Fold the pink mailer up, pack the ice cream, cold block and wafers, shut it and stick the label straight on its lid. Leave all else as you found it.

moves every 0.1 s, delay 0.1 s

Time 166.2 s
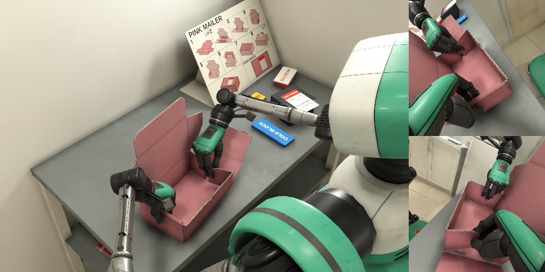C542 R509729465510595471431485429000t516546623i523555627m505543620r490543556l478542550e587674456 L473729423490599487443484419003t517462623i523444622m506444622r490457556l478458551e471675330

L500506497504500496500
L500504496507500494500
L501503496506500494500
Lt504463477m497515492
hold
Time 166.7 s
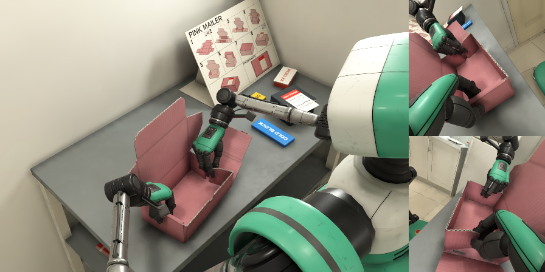C542 R509729465510595471431486429000t516546623i523555627m505543620r490543556l478542550e587674456 L473728423497600497443495418003t517461622i525443623m507443623r490457556l478458551e471676325

hold
hold
Rt504517492i496478490m500497499 Lt503473487i496512495m504513493
L499503500t501492497i499504499m502504499
Lt500501500i501500500m499500500
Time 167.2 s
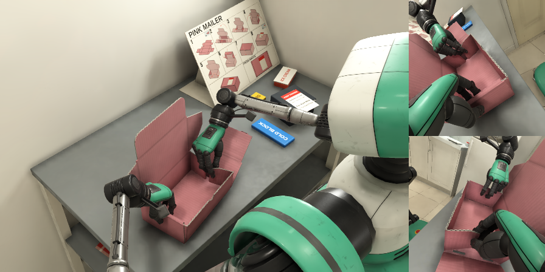C542 R509729465510595471431485429000t517546623i523555627m505543620r490543556l478542550e587674456 L473728423497600496442495418004t517461623i524443623m504443623r490457556l478458551e471676325

Lt500501500i501499500m497499500
Lt500501500i501498500m499498500
Lt500501500i500498500m500498500
L500502500500500500500t500502500i500498500m499498500
L502500501502499498500t500503499m499498499
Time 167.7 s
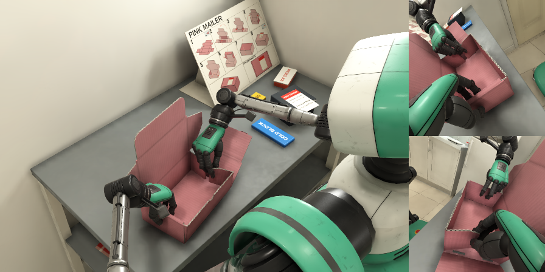C542 R509729465510595471431485429000t517546623i524555626m506543620r490543556l478542550e587674456 L473729422497600496442495418010t517464623i525439624m501439623r490457556l478459551e471676325

L504498501505498496500t498502502i498496502m503496502r500503510l501502508
L503498501507498495500t500487496i497504499m505503499r500503508l501502507
L501500500508499494500t503469487i497514496m504513496r500501504l500501504
L499502499509499493500t506458476i497522491m502520490r500499498l500500498
L499503499511500491500t507459476i498516493m500516492
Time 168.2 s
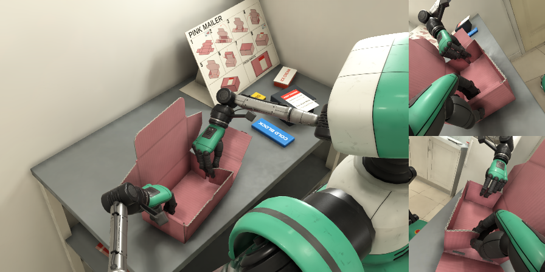C542 R509729465510595471431486429000t517545623i524555626m506543620r490543556l478542550e587674456 L474728422505600508444509418004t516462623i523444623m506443622r490458562l479460557e473677320

L499503500513500490500t507460476i497514494m500514493r500499498l501499498
L499503500514499489500r499499498l501499498
L499503500515499489500l500499498
L499503500515499488500i498516493m496517491r500499498l500500498
L499503501515500488500t505463477m495518489r500500498l500500498
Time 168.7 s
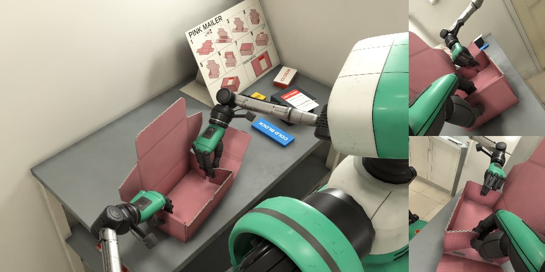C542 R509729465510595471431486429000t517545623i524555626m506543620r490543556l478542550e587674456 L474728422520593531448537423003t517460622i523441624m509442624r490456559l479459553e478682314

L500503501513500490500
L500503503509499493500
L501502504503499497500t506464479r500500498l500499499
Rt504516493 L502500505495500503500
L503500506488501508500
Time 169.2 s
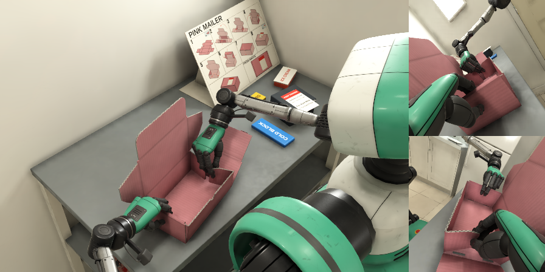C542 R509729465510595471431486429000t517545623i524555626m506543620r490543556l478542550e587674456 L474729421526588539451547426004t517459622i524440624m508441624r490456557l478459551e480684313

L503501506485501510500t506465479m497521487r500500499
L504502506484500510500e484485510
L504503505483500510500
L504504505482501510500
L504506505482501511500
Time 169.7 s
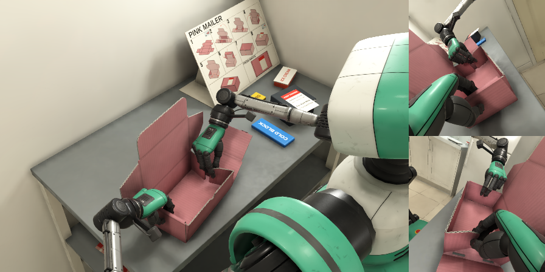C542 R509729465510595471431486429000t517545623i524555626m506543620r490543556l478542550e587674456 L474728422509599514445517418003t518458622i524440624m507440624r490457553l478458551e473677318

L503508504482501511500
L502509503483501510500t507464478i497516493
Ri495478489 L502511503485500509500i497515494m498519490
L501512502487500508500
L501512501490500506500t504462477i496516493m499515493
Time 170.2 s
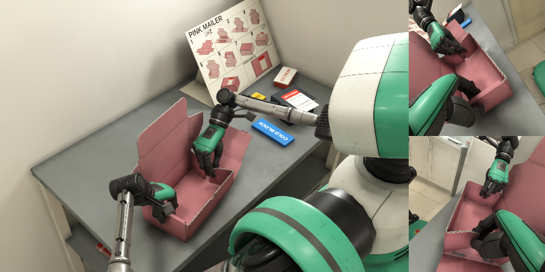C542 R509729465510595471431486429000t517545623i524554626m506543620r490543556l478542550e587674456 L475728423493599490444488418003t517461623i524443623m505443622r490456556l478458551e470674328

L499509500496500502500
L498507499501500498500
L498504498506499495500
L498503498507499494500
L499503499505500496500
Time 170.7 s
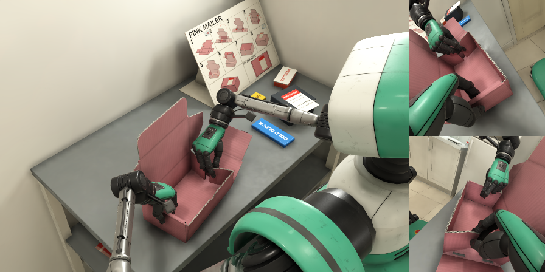C542 R509729465510595471431486429000t517545623i524554626m506542620r490543556l478542550e587674456 L474728422496600494445493417003t517460623i522442623m510442623r490456556l478458551e470675326

hold
Lt505463477i498518492
hold
Lt505464479i498517493
Lt502481492i500508497m497508497
Lt500501500i501500500m501500500
Li500499500m501499500
Lt500501500i499498500m501498500
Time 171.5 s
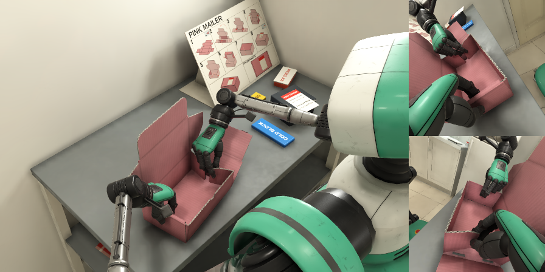C542 R509729465510595471431486429000t517545623i524554626m506542620r490543556l478542550e587674456 L474728422497600496444495417007t517462623i523441624m510441623r490456556l478458551e471675325

Lt500501500i499498500m500498500
Lt500503500i499497500m501497500
Li499497500m501499500
Lt500501500i499500500m501501500
L500500501501499499500t500507500i500497500m499497500r500502503l500501502
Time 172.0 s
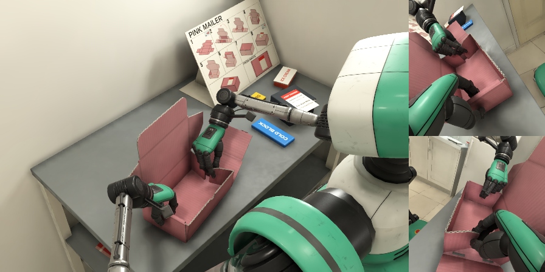C542 R509729465510595471431486429000t517545623i524554626m506542620r490543556l478542550e587674456 L475729422497600496444495417012t516465623i522438624m510438624r490456556l478458551e471675325

L502499502503499497500t499507501i501496501m499496501r500501505l500501503
L503499503504499497500t499507501m498496501r500502507l501503504
Li501497501m499498501r500501504l501501505
Lm498499501r500502504
L499500501m498499501r500502504l500500503
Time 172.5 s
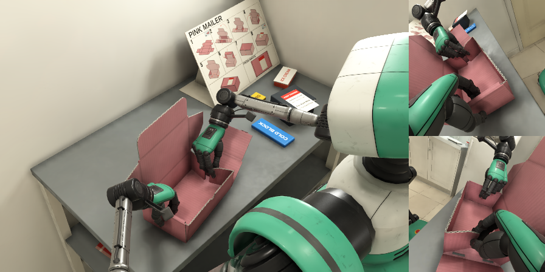C542 R509729465510595471431486429000t517545623i524554626m506542620r490543556l478542550e587674456 L476728423500600500445500416024t516473624i523434625m508434625r490459562l479461557e471676323

Lr500501505
Rt505523489i493475487m499495497 L499501501499500500500t499497500i500502500m499503500l500500502
Rt506531482i492471483m499491494 L499503501497500501500t499496500i500503500m500505500r500499502
Rt506533480i491470482m499491493 L499505500495500502500t500496500m500505500
Rt507533480i491469481m499491493 L499505500496500502500t500496500i500503500m500505500
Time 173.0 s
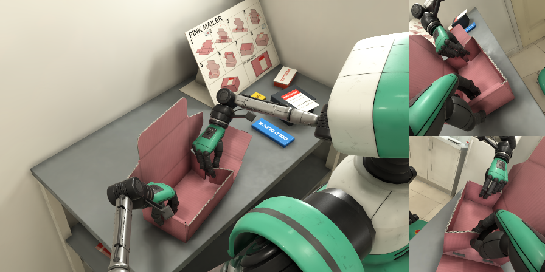C542 R509729465510595471431486429000t516546622i525554626m505539618r490543556l478542550e587674456 L475728423498600498445497416018t515469624i523436625m506438625r490460564l478461560e471675324

Rm499493495 Lt500497500i500503500m500505500
Rt507532481 Lt500497500i500503500m500505500
Lt500496500i500504500m500505500
Li500504500m500501499
Lt500498500i500504500m500500499
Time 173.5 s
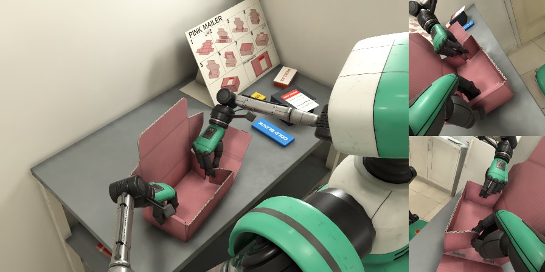C542 R509729465510595471431486429000t516546622i525554626m505537617r490543556l478542550e587674456 L475728423497600497445495416009t515465624i523441625m506442626r490460564l478461560e471675324

Lt500501500i500504500
Lt501491497i500503499m500505498r500500501
R502507501 Lt503473489i498511495m499514494r500500499l501500498
Lt506459478i496519491m498521489r500500497
Lt506457474i496520490m498521488r500500497l501500497
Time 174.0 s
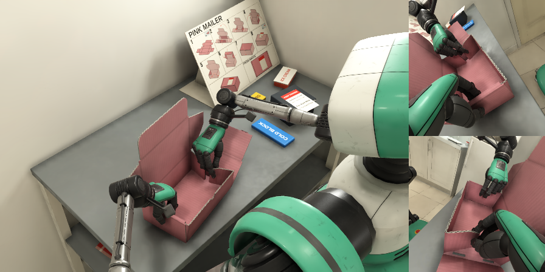C542 R509729465510595471431486429000t516547622i525554626m505537617r490543556l478542550e587674456 L475728423497600496445495417004t515463624i523445624m507445624r490459563l479461558e471675325

Lr500500497
Lr500500497l501500498
L500503501l501500498
Lr500499497l500500498
Rt506523488i493476488m500497498
Rt502507497i498493497m500499499 Ll500500498
Rt500499500i500501500m500501500
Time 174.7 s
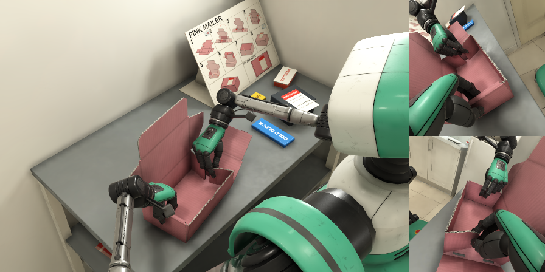C542 R509729465510595471431486429000t516546622i525555626m505537617r490543556l478542550e587674456 L475728423497600496445495416003t515462623i523445624m506445624r490458558l479461554e471675325

Rt500499500i500501500m500502500 Lr499499498l500499498
Rt500498500i499501500m500502500
Rt499497500i499501499m500503500
Rt499492501i499504499m501509503r500499502l500499502
Rt498488502i500507499m502517506r500499504l501497504 Lr500499500l500499499
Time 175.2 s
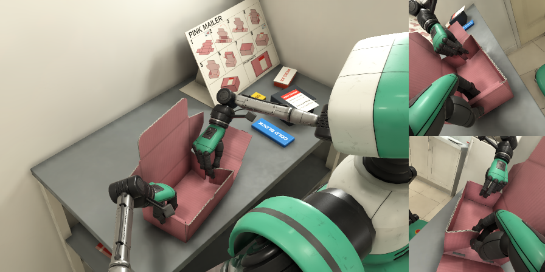C542 R509729465510595471431486429000t517544622i525559626m505540616r490542556l478542550e587674456 L475728423497600496445495416003t515462623i523445624m506445624r490458556l478460552e471675325

Ri499507499m500519508l500499506
Rt498492502i499503500m501515506r500499506l500498506
Ri499499500m500511504l499499509
Rt499498500i500498500m501509502r500500503l498499508
R502506501t500497500i500501500m501509502r500500502l499501508
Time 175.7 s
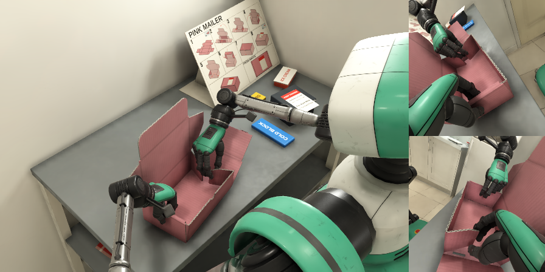C542 R509729465509595471431485429016t515532625i524563625m506563625r490541564l479538560e587674456 L475728423497600496445495416003t515462623i523445624m506445624r490457556l478459551e471675325

R502503500t500495500i500504500m500507501r500500502l499501505
R502497500500500499500t500497500i500502500m500501500r500499501
R503485499505497506500t500496500i500503500m500500499r500499501l499501502e520502506
R504473498508495511500e531502509
R504467497506496509500l501500498
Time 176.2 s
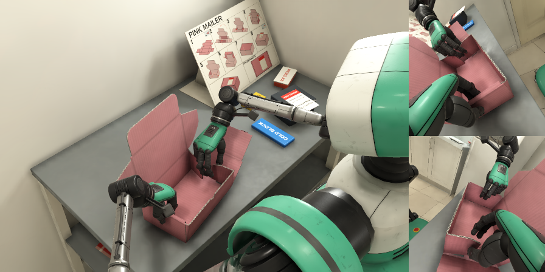C542 R510724465503597477435485426026t515527625i524567625m507568625r490540566l477540565e594675458 L475728423497600496445495417003t515462624i523445624m506445624r490457556l478459551e471675324

R503468498
R501468499l501500497
R500471500
R500482500l500500498
hold
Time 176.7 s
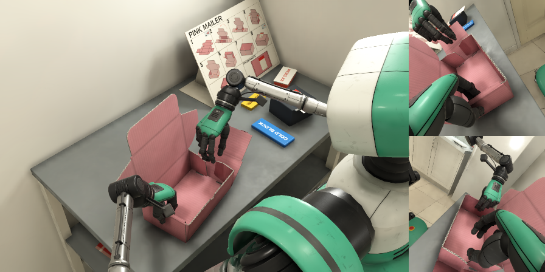C542 R511710465500598479436484425027t515526625i524568625m507568625r490540566l478540562e598672461 L475728423497600496445495417003t515462624i523445624m506445624r490457556l478459551e471675324

Rl500500498
hold
Rl501500499
hold
hold
R500500501
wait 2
R500499503
R502496509 L500502501
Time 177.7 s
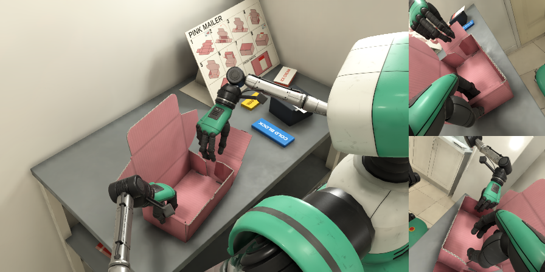C542 R511710465501598479436484425027t515526625i524568625m507568625r490540566l479539560e598672461 L475728423497600496445495417003t515462624i523445624m506445624r490457556l478459551e471675324

R505492516500500501500 L500501501
R511490519498502503500 L500501502499502500500
R516489519497504505500 L500501504500504500500
R521490517496505506500 L500501506500507500500
R523491515496506507500 L501500507500508500500
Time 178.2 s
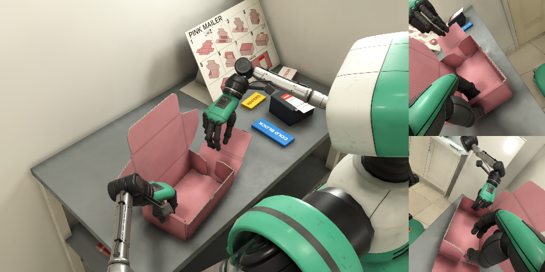C542 R517705473494597476434478428027t515526625i524568625m507568625r490540566l479539560e604671462 L475728424497600496441495419003t515462624i523445624m506445624r490457556l478459551e471675327

R526492514496507507500 L501501508500509500500
R528494513497507507500 L501501509500509500500m498518490
R530496513497507507500 L500501509500509501500
R530498512497507507500e535501496 L501500508500509501500
R529500512497506507500 L501500507500508500500
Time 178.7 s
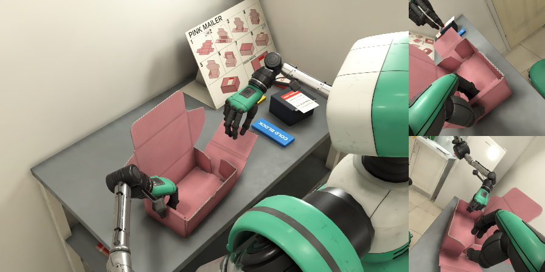C542 R530702480478593472429465439027t515526625i524568625m507568625r490540566l479539560e621673461 L475728428496600497430495429003t517462624i523444624m508446624r490457556l478459551e471675334

R527501513497504507500 L501501506499507500500
R523502515497501507500 L500504504498504502500
R519502517497499507500 L500507502496502505500
R516503518498498507500 L501510501494500507500t503458474m497517490
R515506518498498506500 L501512501493500508500
